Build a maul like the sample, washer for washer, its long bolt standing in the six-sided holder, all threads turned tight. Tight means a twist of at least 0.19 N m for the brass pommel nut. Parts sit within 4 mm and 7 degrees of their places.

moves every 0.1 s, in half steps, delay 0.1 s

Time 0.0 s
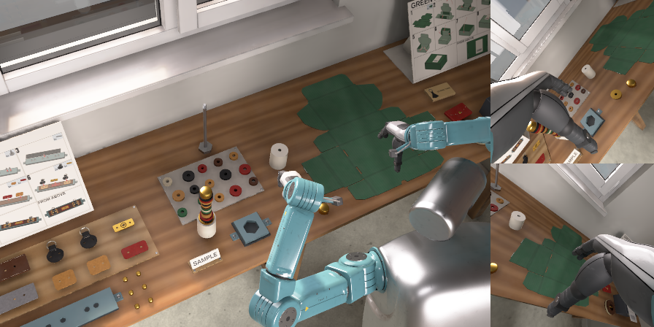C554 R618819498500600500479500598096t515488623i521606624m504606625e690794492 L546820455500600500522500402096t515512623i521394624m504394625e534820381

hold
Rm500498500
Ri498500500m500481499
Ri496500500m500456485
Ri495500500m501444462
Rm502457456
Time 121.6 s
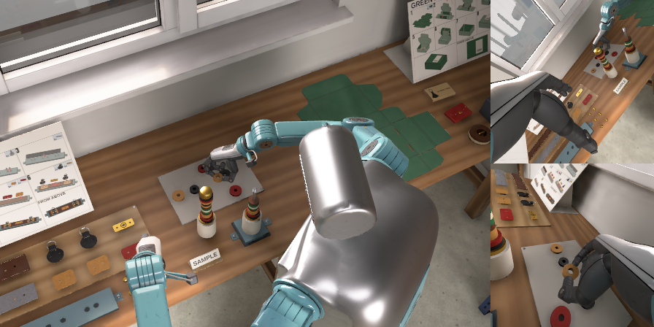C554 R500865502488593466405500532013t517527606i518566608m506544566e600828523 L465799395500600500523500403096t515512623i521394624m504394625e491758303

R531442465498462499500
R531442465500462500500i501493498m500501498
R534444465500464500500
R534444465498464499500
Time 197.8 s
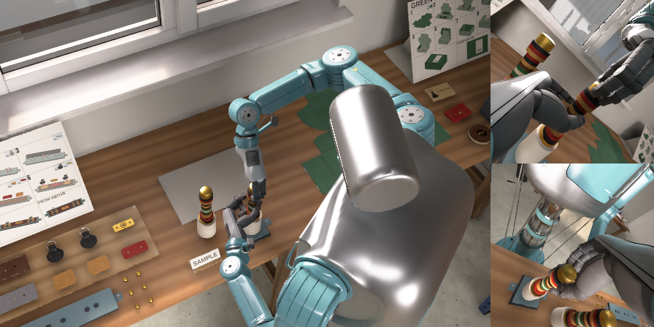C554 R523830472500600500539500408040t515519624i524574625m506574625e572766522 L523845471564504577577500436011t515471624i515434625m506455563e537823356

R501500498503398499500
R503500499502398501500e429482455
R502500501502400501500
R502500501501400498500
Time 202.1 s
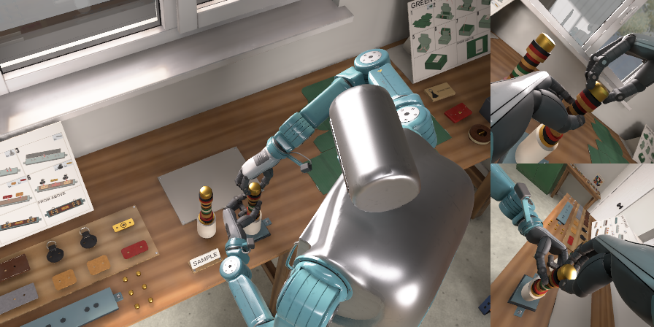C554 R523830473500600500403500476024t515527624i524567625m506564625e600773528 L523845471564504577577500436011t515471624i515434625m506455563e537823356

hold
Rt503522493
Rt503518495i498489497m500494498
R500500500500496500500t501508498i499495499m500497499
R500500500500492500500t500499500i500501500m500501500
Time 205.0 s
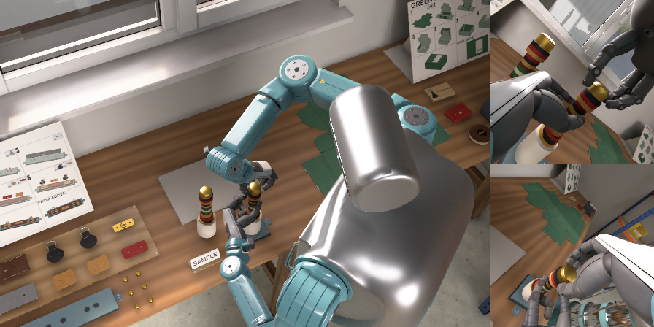C554 R524830472500600500588500547039t515520624i524574626m507574625e548757504 L523845471564504577577500436011t515471624i515434625m506455563e537823356

hold
Rt500503500i500496500m500498500
Rt500505500i500494500m500492500
Rt500505500i500494500m500496500
Rt500505500i500494500m500495500
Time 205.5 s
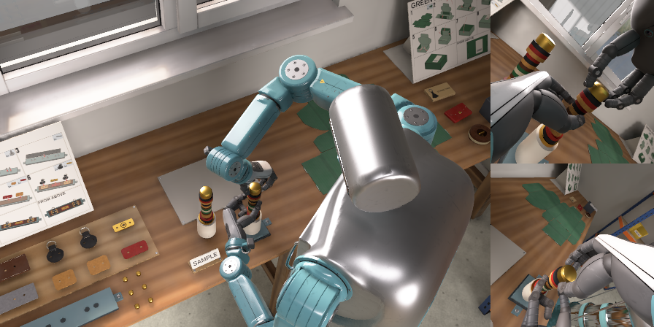C554 R524830472500600500588500547031t515523625i524569626m507569625e548757504 L523845471564504577577500436011t515471624i515434625m506455563e537823356

Rt500500499i500498500
Rt501509498i499495499m500496499
Rt501517496i498492498m499493498
Rt502519495i498491497m499493497
R500500500500504500500t502521494i498489497m499491497
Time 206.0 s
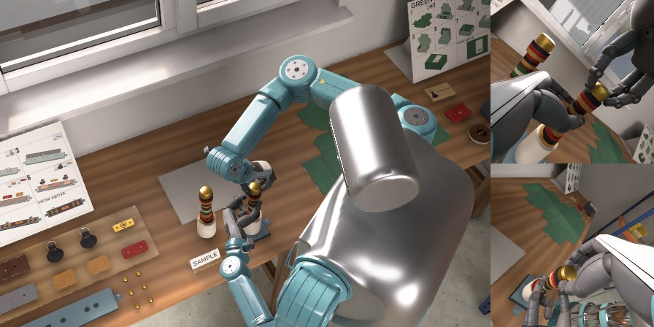C554 R524830472500600500589500546026t515526624i524567626m506567625e548757504 L523845471564504577577500436011t515471624i515434625m506455563e537823356

R500500500500530500500t502522493i498489496m500491496
R500500500500562500500t502523493i498487496m500489496
R500500500500590500500e523512524
R498500499500606500500
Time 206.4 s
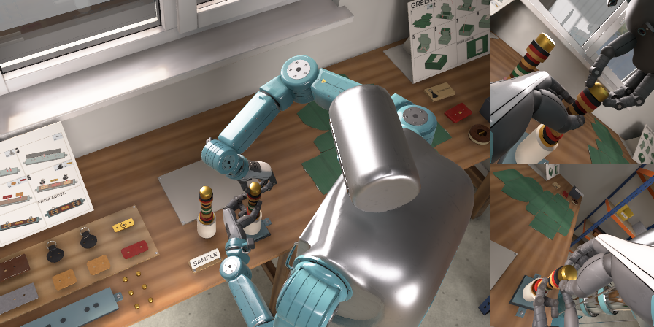C554 R524830472500600500598500518025t515526624i524566625m506566625e549758505 L523845471564504577577500436011t515471624i515434625m506455563e537823356

R498500499500612500500
R498500499499614502500e556510550
R498500499499614502500
R497500501500614500500
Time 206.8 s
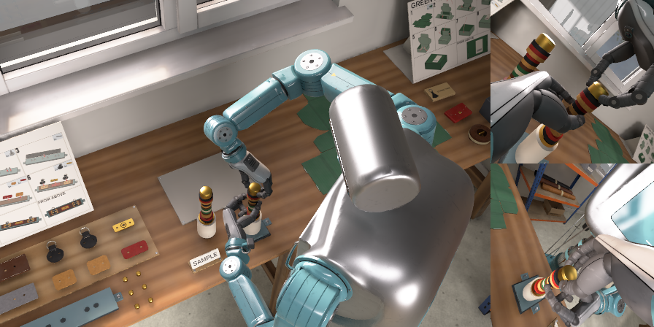C554 R523830472499600501574501432025t515526624i524566625m506566625e562761517 L523845471564504577577500436011t515471624i515434625m506455563e537823356

R499500502500614500500e583500553
R499500502500614500500t503525492m500489496 Lt500484495i503518494
R499500502499614502500t503528490i498485495m500487495
R498502503499612502500t504531489i498484495m500486495e585482535
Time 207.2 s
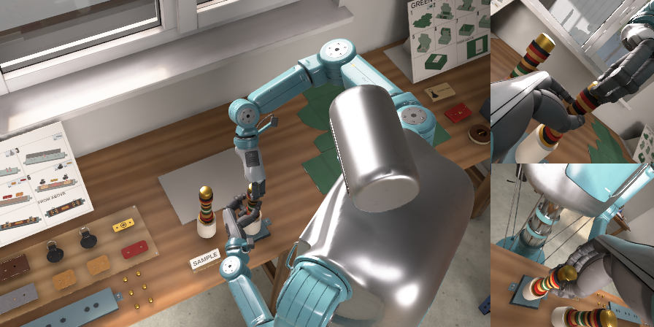C554 R523830472500600501499501400025t515526624i524566625m506566625e580761527 L523845471564504577577500436011t515471624i515434625m506455563e537823356

R501502503499600502500t504532488i498483495m499485494
R501500503500586500500
R500502500500580500500t504531488i497484495e541498510
R500502500500578500500t503528490i497485495m500486495e546534503
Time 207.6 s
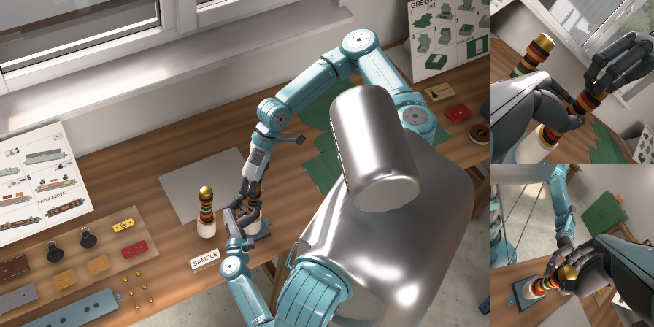C554 R523830472500600501438501422024t515527624i525566625m506566625e591758531 L523844471564504577577500436011t515471624i515434625m506455563e537823356

R500500500499578502500t503526491i497486495m500488495e548564495
R499500502499576502500t503523492i498487496m500489496e542576486
R498500503499570502500t503522493i498488496
R498500503499558502500t502521494i498489497m500490497
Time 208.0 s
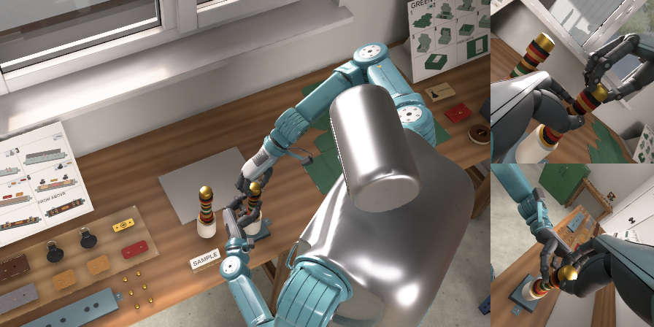C554 R524830472500600500407500464025t515526624i524566625m506566625e600771529 L523845471564504577577500436012t515471624i515434625m506455563e537823356

R496500502500532500500t502517495i498491497m500492497
Rt502514496i498492498m500493498
hold
Rt502518495i498491497m500492497
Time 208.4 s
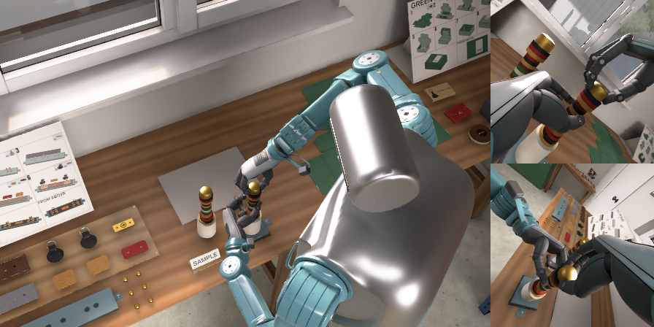C554 R523830472500600500403500478026t515526624i524566625m506566625e599773528 L523845471564504577577500436011t515471624i515434625m506455563e537823356

R500500500t501513497i499493498m500494498
R500500500502496501500t500503500i500498500m500499500
R500500500502486501500t500499500i500501500m500501500
R500500500500466500500t500499500i500502500m500502500
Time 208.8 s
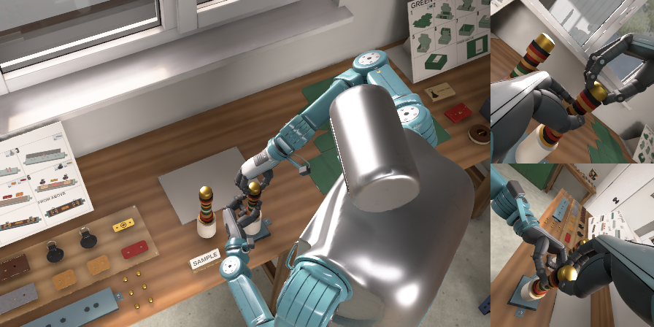C554 R523830472500600501403500475027t515525624i524567626m506567625e599773528 L523845471564504577577500436011t515471624i515434625m506455563e537823356

R500502500498448499500t499499500i500502500m500502500
R500502500498432499500t499498500i500503500m500503500
R498500499500420500500t499495500i500505500m500505500
R497498498500416500500t500496500m500505500 Lt502483495i503517495
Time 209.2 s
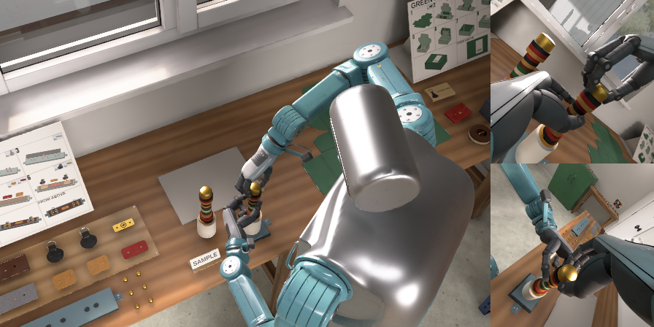C554 R523830472500600501426501433034t515522624i524570625m506570625e597766530 L523845471564504577577500436012t515471624i515434625m506455563e537823356

R498498499500416500500t500498500
R499500497500412500500
R499500497498404499500
R500500496498400499500
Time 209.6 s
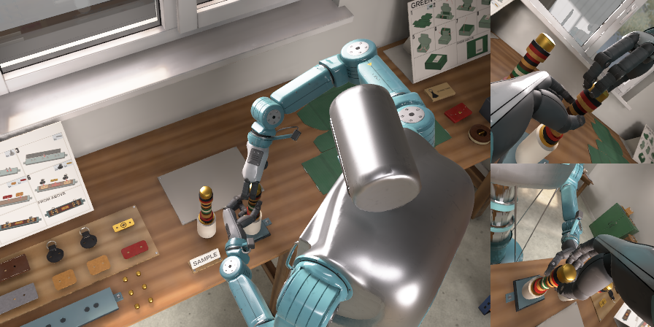C554 R523830472500600501472501404039t515520624i524573625m506574625e589765529 L523845471564504577577500436012t515471624i516434625m506455563e537823356

R502498497500398500500e418502469
R501498498500398500500
R501500498501398498500
R501502498501398498500e423496453
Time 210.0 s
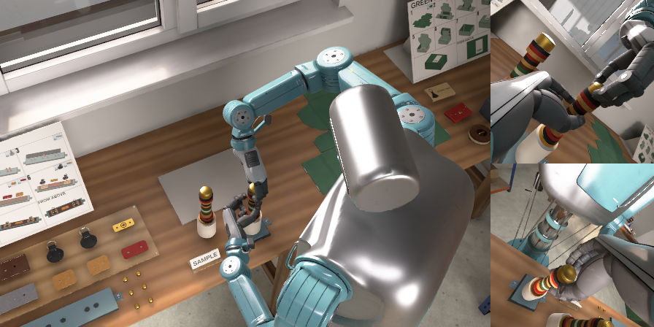C554 R523830472500600500552500415039t515520624i524573625m506574625e569766520 L523845471564504577577500436012t515471624i516434625m506455563e537823356

R503500499502398501500e427484454
R502500501502400501500e434478455
R502500501502400501500
R500500500501400498500e453484458
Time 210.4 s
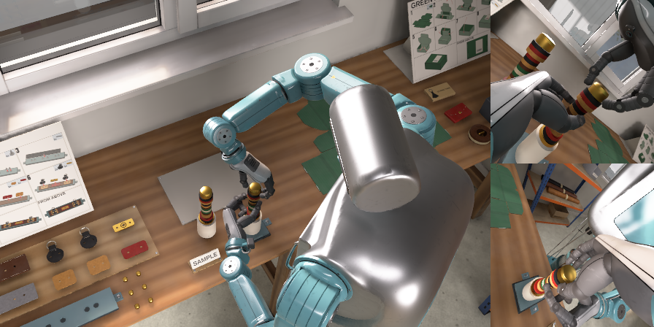C554 R524830472499600500596501472039t515520624i524573625m506574625e555763511 L523845471564504577577500436012t515471624i516434625m506455563e537823356

R500500500501398498500e453466458
R502500501500408500500
R502500501500424500500e479472482
R502502501500448500500
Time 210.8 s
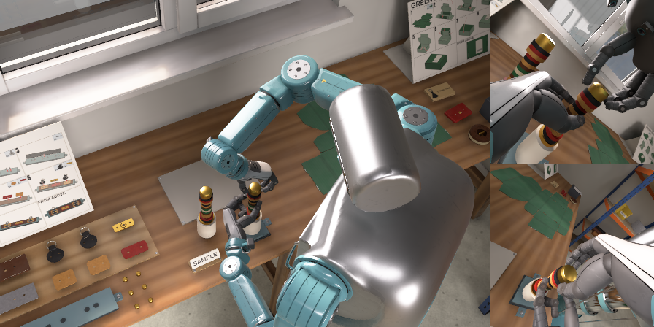C554 R524830472500600500593500537039t515520624i524573625m506574625e548757505 L523845471564504577577500436012t515471624i516434625m506455563e537823356

R500500500500476500500
R500500500500494500500
R500500500
hold
